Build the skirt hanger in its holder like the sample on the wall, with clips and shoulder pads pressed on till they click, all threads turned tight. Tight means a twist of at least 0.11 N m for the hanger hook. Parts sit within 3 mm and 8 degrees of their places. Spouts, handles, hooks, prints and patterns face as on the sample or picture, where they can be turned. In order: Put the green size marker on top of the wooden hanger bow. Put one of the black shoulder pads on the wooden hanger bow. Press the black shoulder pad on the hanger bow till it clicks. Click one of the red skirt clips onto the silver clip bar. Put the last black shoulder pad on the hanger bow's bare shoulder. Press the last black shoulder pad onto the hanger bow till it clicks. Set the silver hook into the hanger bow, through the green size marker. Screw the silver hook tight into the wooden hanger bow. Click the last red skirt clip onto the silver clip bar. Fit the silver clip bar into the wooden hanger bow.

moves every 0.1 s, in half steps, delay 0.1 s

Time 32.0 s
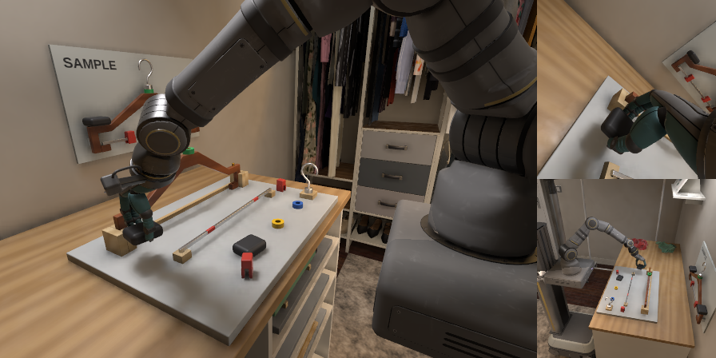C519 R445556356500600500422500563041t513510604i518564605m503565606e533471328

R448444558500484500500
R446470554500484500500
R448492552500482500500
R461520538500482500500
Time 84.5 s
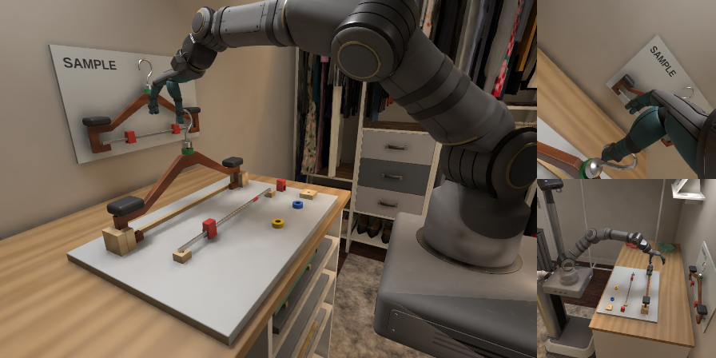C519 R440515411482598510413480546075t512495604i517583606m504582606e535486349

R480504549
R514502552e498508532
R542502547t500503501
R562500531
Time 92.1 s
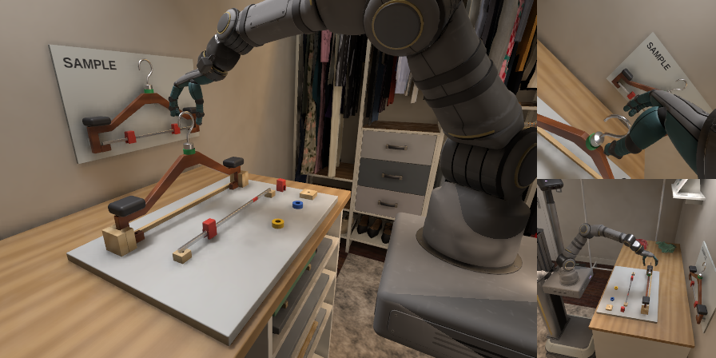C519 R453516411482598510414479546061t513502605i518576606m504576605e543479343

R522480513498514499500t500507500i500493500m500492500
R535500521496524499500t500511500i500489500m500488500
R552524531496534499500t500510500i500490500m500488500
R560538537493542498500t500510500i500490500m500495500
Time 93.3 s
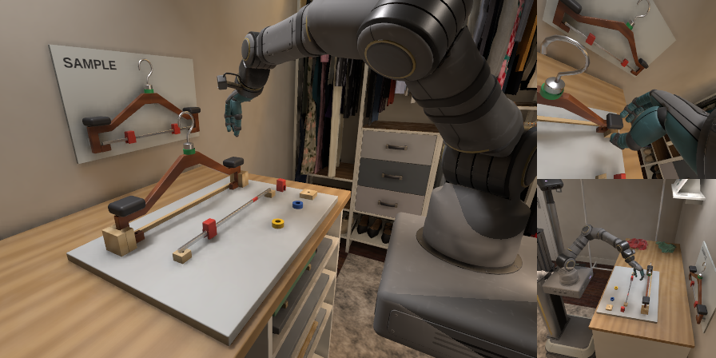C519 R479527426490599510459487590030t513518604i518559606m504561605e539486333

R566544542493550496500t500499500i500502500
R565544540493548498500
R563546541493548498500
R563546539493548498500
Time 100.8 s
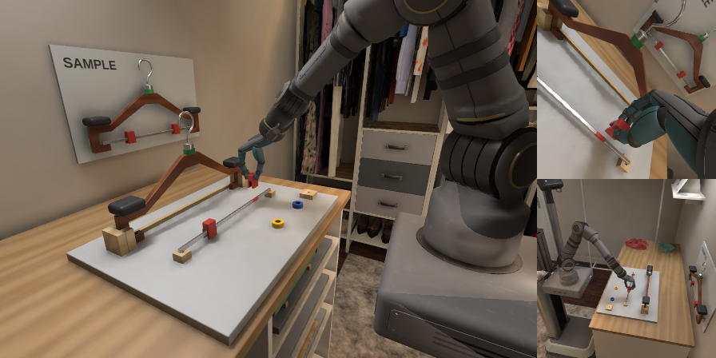C519 R489554416500600500412500547014t512525604i517551605m503551605e554470351

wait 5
R499506502
hold
hold
hold
hold
R505516496500498500500
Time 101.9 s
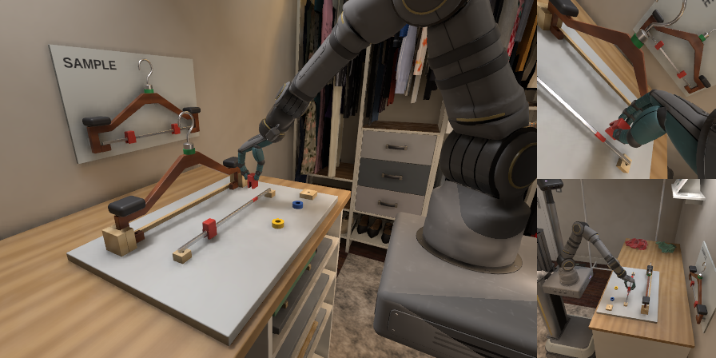C519 R489554416500600500412500547014t512525604i517551605m503551605e553470352

R509530493501494502500
R511542493
R507542496
R504536499498498501500
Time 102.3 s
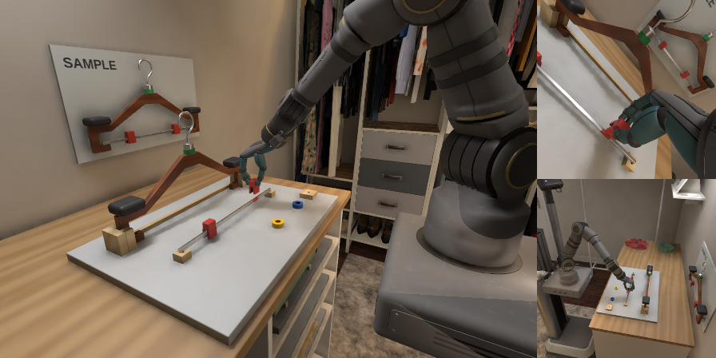C519 R490558415500600500411499545014t512525604i517551605m503551605e554470353

R502526499
R501520502
R501518502
hold
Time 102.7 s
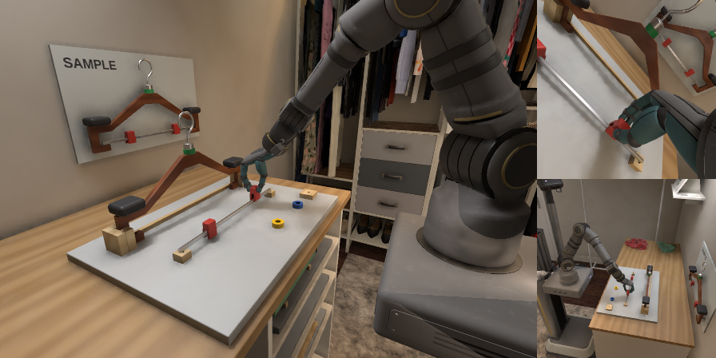C519 R491562415499600500410500544014t512525604i517551605m503551605e552470355

hold
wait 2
R501512502t502521493i500486495m500493498
R501518502t504534483i499477489m501488495
R501524502t506540476i499472485m501485493
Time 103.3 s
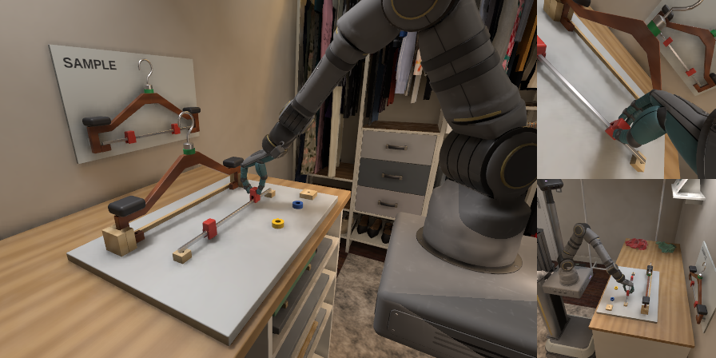C519 R490563415499600500410500544013t512525604i517551605m503551605e552471355

R500524500m501485492
R500524500t506540475i498472484m500483491
R501526502
R501532502i498471484
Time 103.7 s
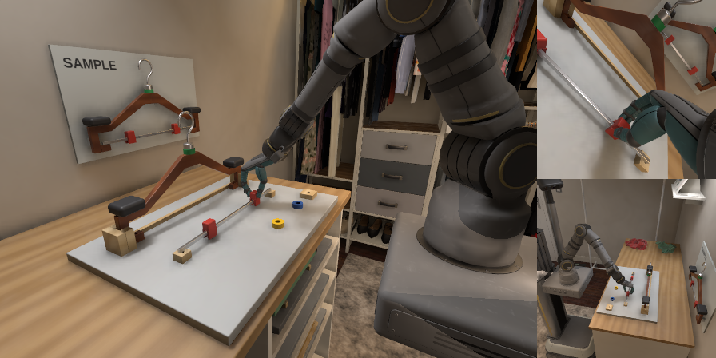C519 R490566415499600500410499544011t512527604i518550605m505551605e550472356

R501536502
hold
hold
hold
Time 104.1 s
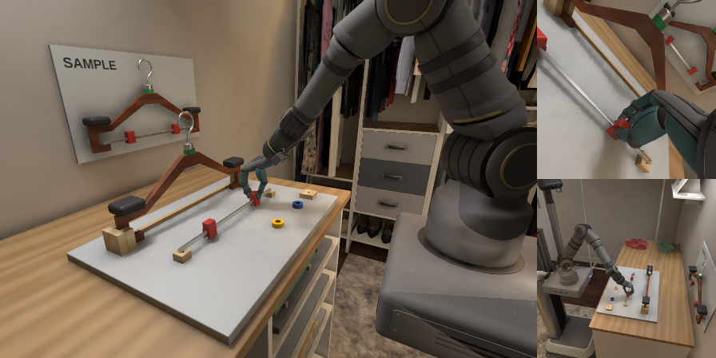C519 R490567415498600500410498544011t512526603i518550605m502550604e549472357

R500520500t505532485i498478489m502488495
R502510501t501512497i499492498m501496499
R502508499t500499500i500501500m499500500
Rt500499500m499501500
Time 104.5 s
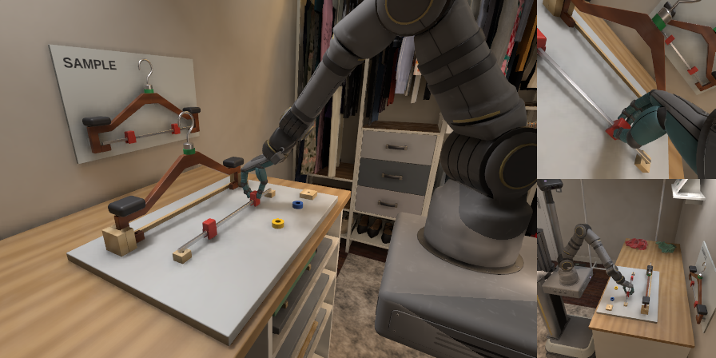C519 R490566415499600500410499544012t512525604i518550605m503550605e550472357

R502510499t500499500i500502500m499502500
Rt500499500i500502500m500502500
Rt500495500i500506500m500506500
Rt500493500i500510500m500509500
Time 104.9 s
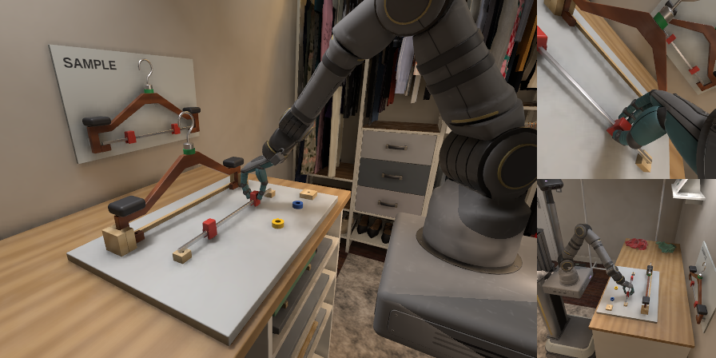C519 R490567415499600500410500544017t512523604i518553605m502553605e550472356

Rt500495500i500508500m501507500
Ri500504500
hold
R501502502t501500501
R501490502
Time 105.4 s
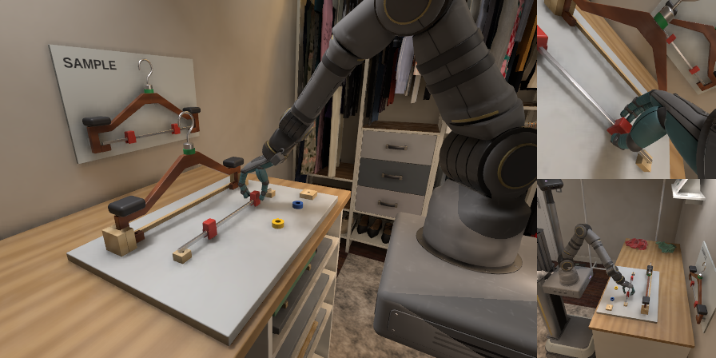C519 R491567415499600500410500544030t512518604i518561605m503561605e550472357

R501478502
R500470500
R501472502
R501482502
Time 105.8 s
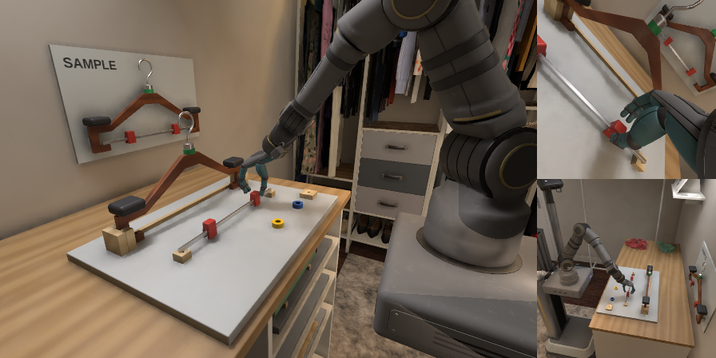C519 R491563415499600500410500544030t513518605i518561605m503561605e552471356

hold
hold
hold
Re497502490
Re485510475
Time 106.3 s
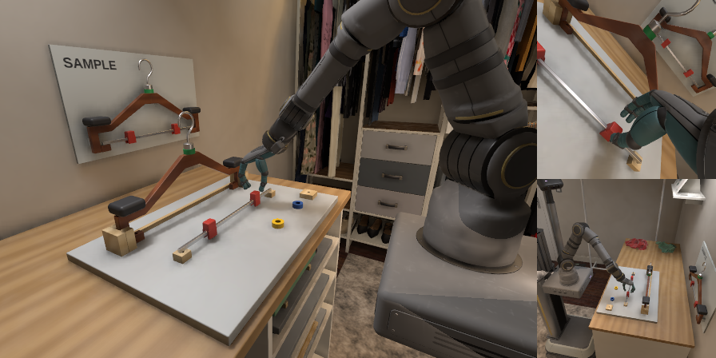C519 R491561415499600500410500544030t513518605i518561605m503561605e553470355

Re470520459
Re460530447
Re452540440
Re447550436
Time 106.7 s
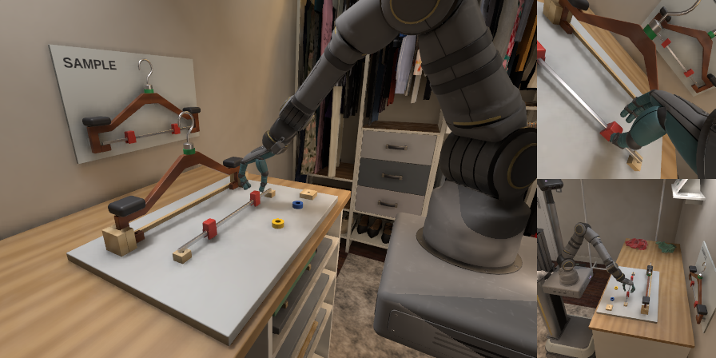C519 R491561415500600500410500544030t513518605i518561605m503561605e549473350

Re445562434
Re443572437
Re446582440
Re448592446
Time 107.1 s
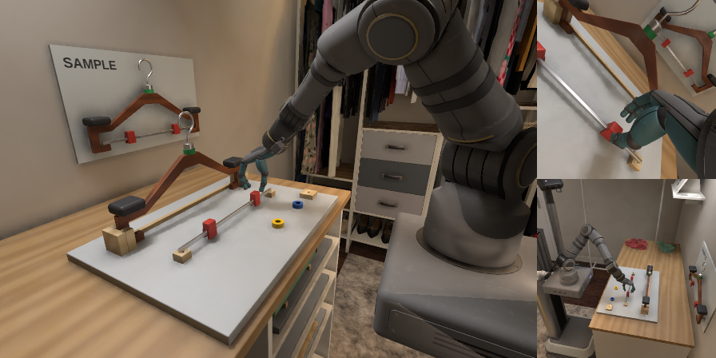C519 R491561415500600500410500544030t513518605i518561605m503561605e539483339

Re452600453
Re464580468
hold
R501502502500500500500
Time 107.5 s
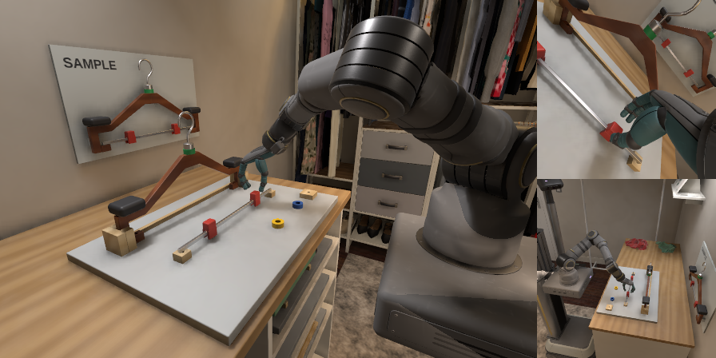C519 R490561415500600500410500544030t513518605i518561605m503561605e531499331

hold
hold
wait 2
R501502502e504504499
Re505512496
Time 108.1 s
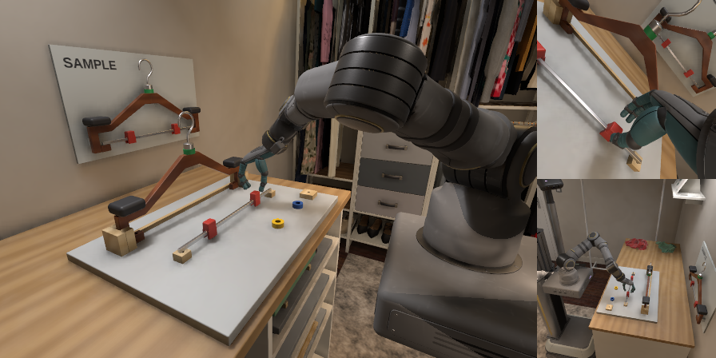C519 R490561415500600500410500544030t513518605i518561605m503561605e530501331

Re507518496
Re509522495
Re510526497
Re510530497
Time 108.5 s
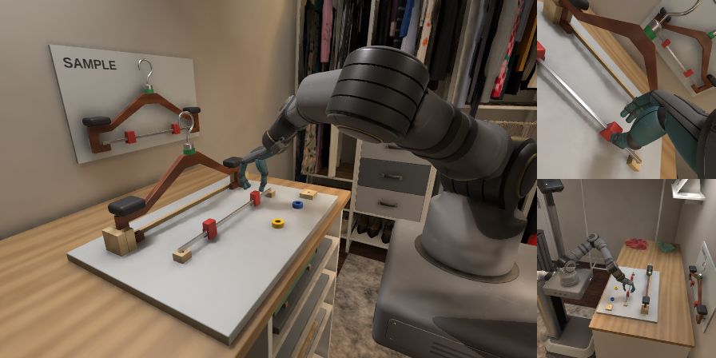C519 R491561415500600500410500544030t513518605i518561605m503561605e531504330

Re510532497
Re510532499
Re510534499
Re510536499
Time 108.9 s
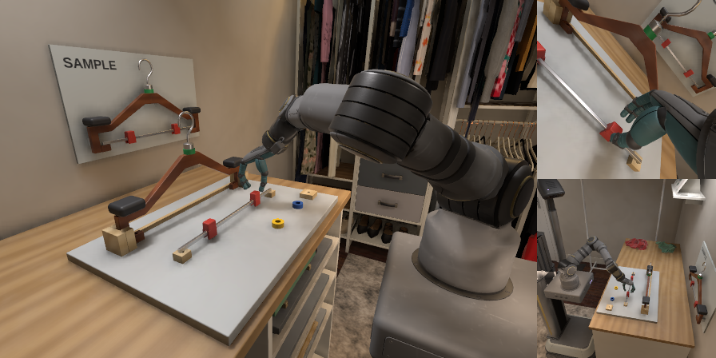C519 R490561415500600500410500544030t513518605i518561605m503561605e532509330

Re509536502
Re507532502
R501504502e507526502
Re504520501
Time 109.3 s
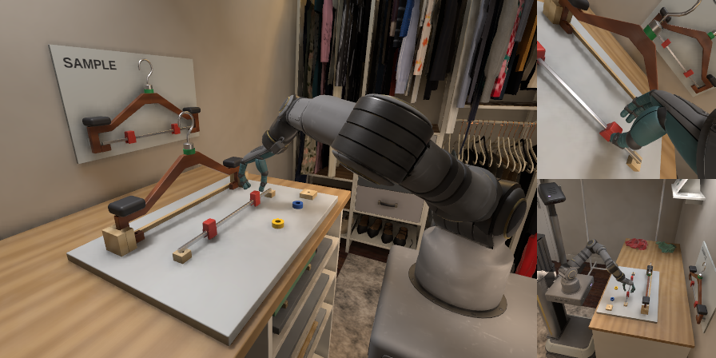C519 R490561415500600500410500544030t513518605i518561605m503561605e534516330

hold
hold
hold
hold
R492504488t500505500i500496500m500497501
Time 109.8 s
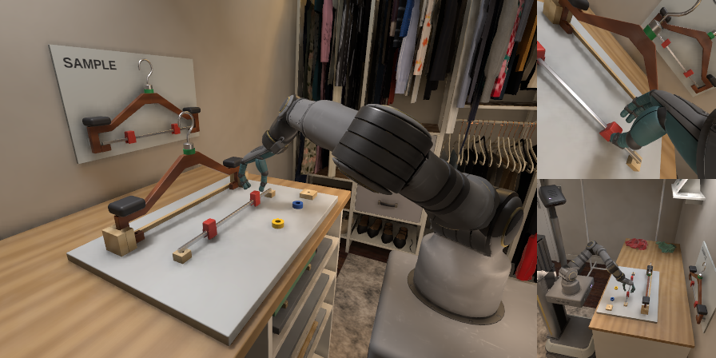C519 R491561415500600500410500544030t513518605i518561605m503561605e534519330

R484502471501502502500t500506500i500495500m500496501
R471500448503502503500t500506500i500495500m500495500e518516452
R464498431504504507500t500502500i500499500m500499500e525524439
R460500422504504507500t501512496i499492498m500495498e528528434
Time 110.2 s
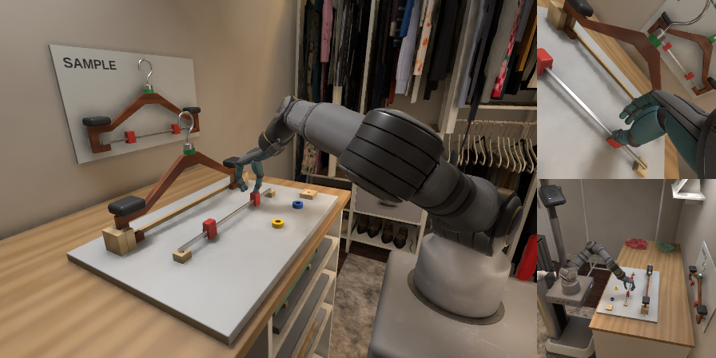C519 R487561409499600501411498545020t513523605i518556605m503557606e535520327

R460502424502504508500t500502500i500498500m500497500e529526438
R467510441502504506500t501510497i500493498m500496499
R479516460501504504500t501517494i500489496m501494498
R490516480t499496501i500501501m500500501
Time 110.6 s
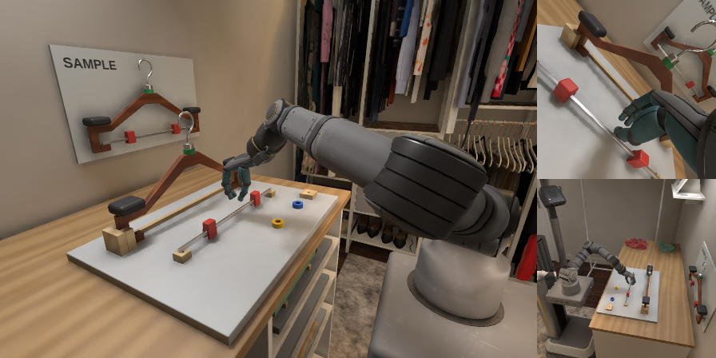C519 R481561397494600503412494547009t514530603i518551604m503553605e540525316

Ri500505502m500502501
hold
Rt500494501
hold
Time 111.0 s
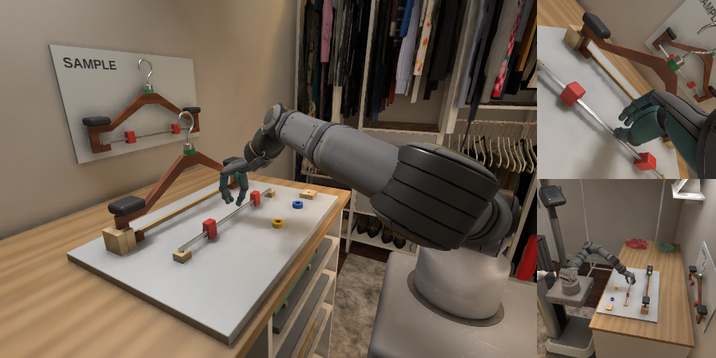C519 R480562395494600503412493548015t512526604i518553605m503554605e541526314

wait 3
R499518502501498502500
R499534502
R499544502
R501542502502498499500
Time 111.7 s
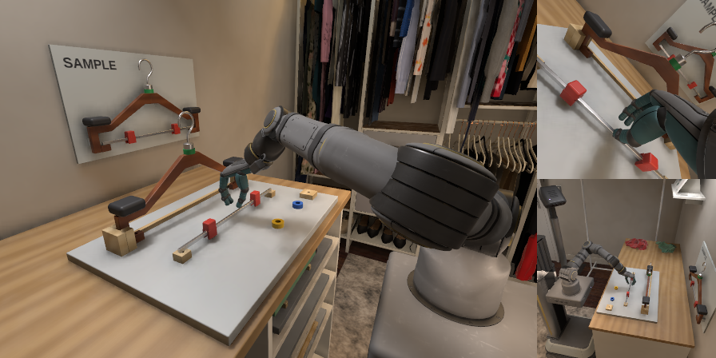C519 R480564395493600503412492547016t513525604i518554605m503554605e541526314

R501528502
hold
R501506502
Rt500502500i500497500m500497500
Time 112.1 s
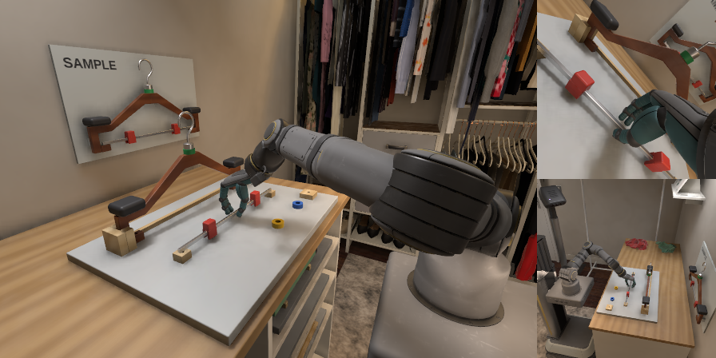C519 R480569395493600504412492546016t513525604i518554605m503554605e541527313

Rt500504500i500495500m500495500
Ri500494500m500495500
Rt500504501i500494500m500494500
Rt500504501i500494500m500494500
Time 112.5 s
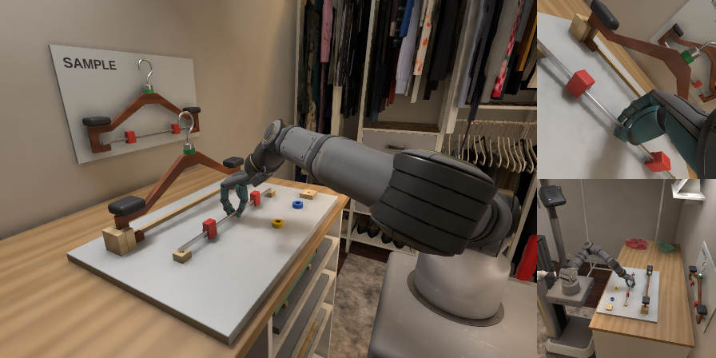C519 R480569395493600504412492546008t513528604i518549606m503550605e541527313

Rt500504500i500494500m500494500
hold
Rt500506498i499496498m500499499
Rt501510496i499494497m500498498
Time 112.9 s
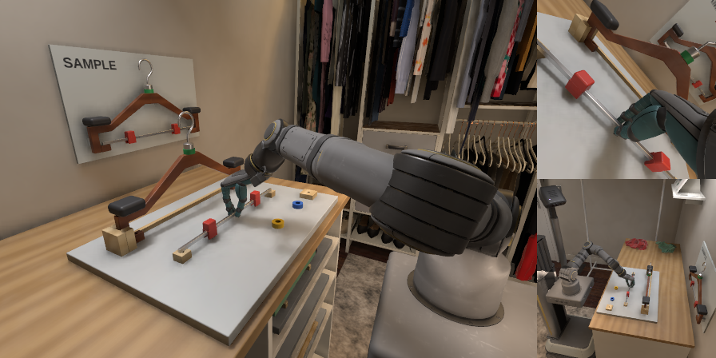C519 R480569395493600504412492546003t513529605i518545606m503545606e541527313

Ri499495497
Rt501511497i500493498m500496499
Rm501496498
hold
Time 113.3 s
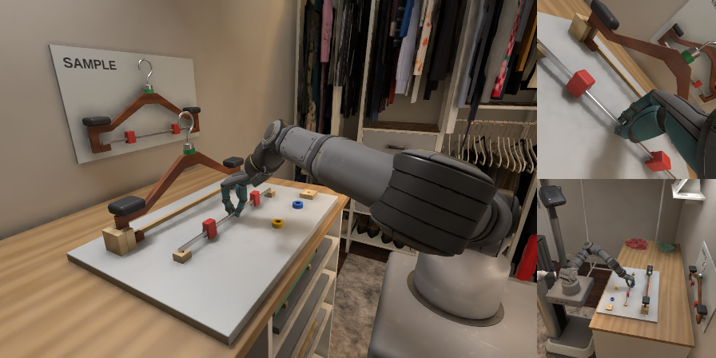C519 R480569395494600504412492546002t513531605i518545606m503546606e541527313

hold
R501494502
R501486502
R501476502
R501474502
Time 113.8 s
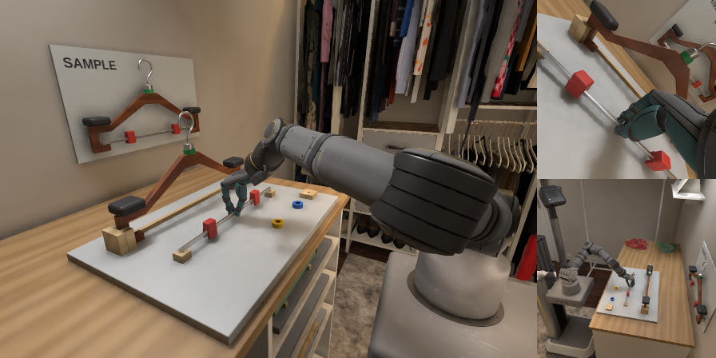C519 R480568395494600504412492546002t513531605i519545606m504545605e541527313

R501480502
hold
hold
hold
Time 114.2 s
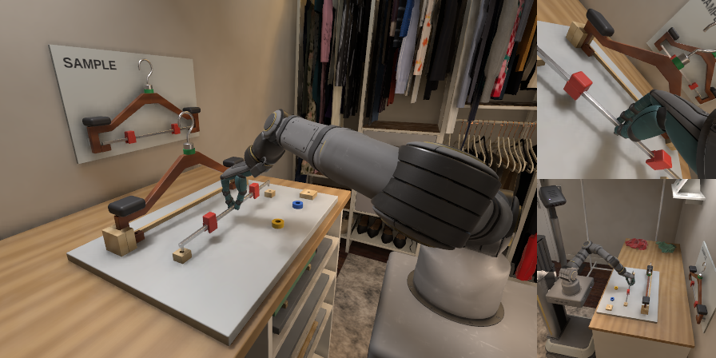C519 R480564395493600504412492546002t513531605i519545606m504545605e541526314

hold
hold
hold
R490502509502500506500e494506502
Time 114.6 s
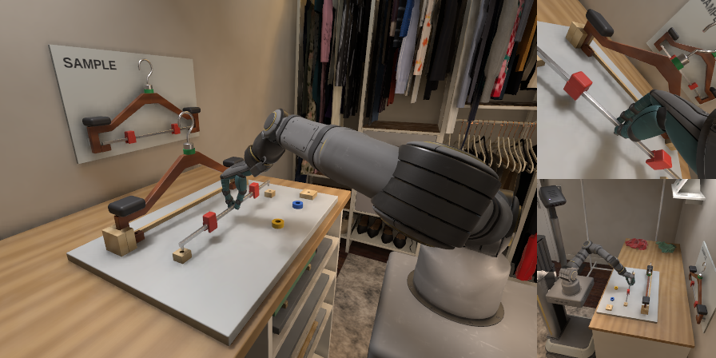C519 R480564395493600504412492546002t513531605i519545606m504545605e541526314

R477502515506502515500
R461502525509502526500
R450504530513500534500
R441504535515500539500
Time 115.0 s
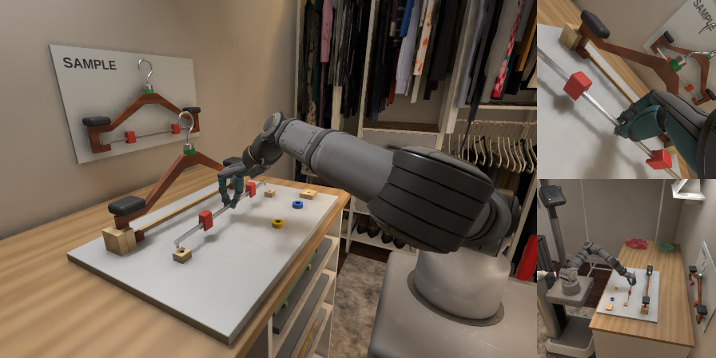C519 R477564397487599507413485547002t513531605i519545606m504545605e540527314

R437504536517500541500e478528510
R437504536517502541500e474538511
R441506535516502535500
R447506533512502528500
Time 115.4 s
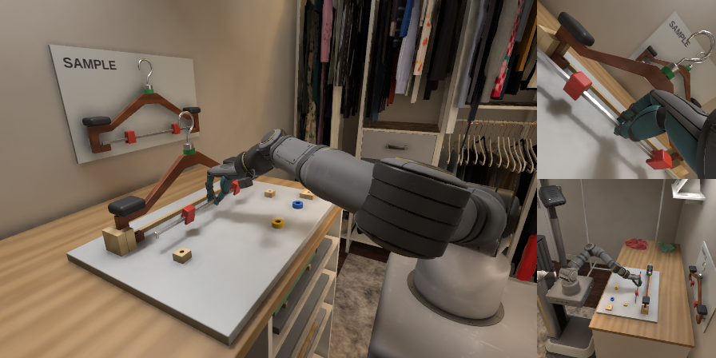C519 R466564403465592516419462544002t513531605i519545606m504545605e537531316

R452506530510500522500
R457506526507500517500t502511497i499493497m500497499
R461504523506500513500
R474504518
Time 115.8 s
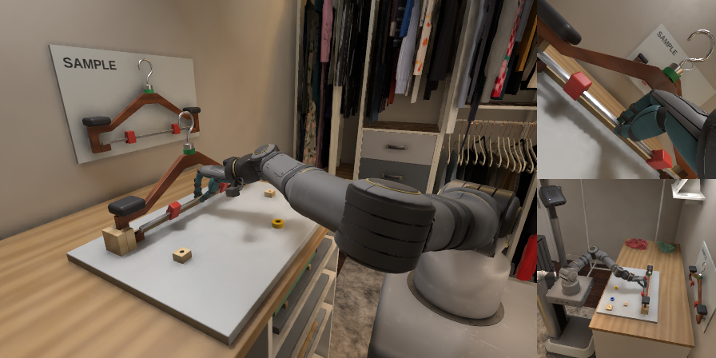C519 R456565408452585522426448542002t513530605i519544606m504545605e532537319

hold
hold
hold
hold
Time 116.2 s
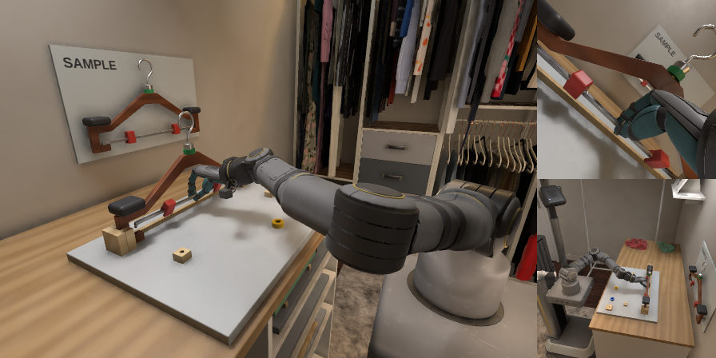C519 R453565410450583523427445541002t513531605i519544606m504546606e530539321

hold
hold
hold
hold
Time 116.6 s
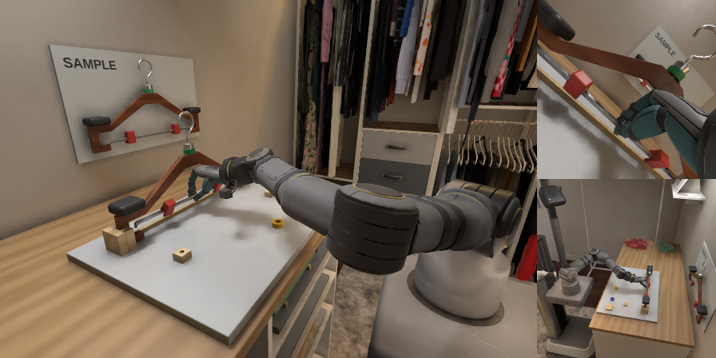C519 R453565410450583523427445541002t513531605i519544606m504546606e530539321

R502500499
hold
hold
R501502502
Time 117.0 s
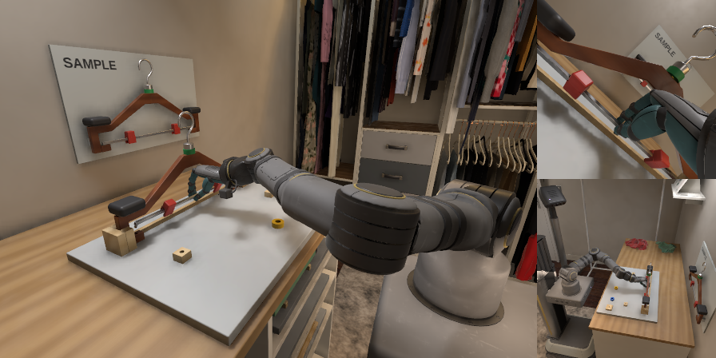C519 R453565410450583523427445541002t513531605i519544606m504546606e531539321

hold
hold
R501502502504500499500
R501502502507500496500
R501502502507500496500
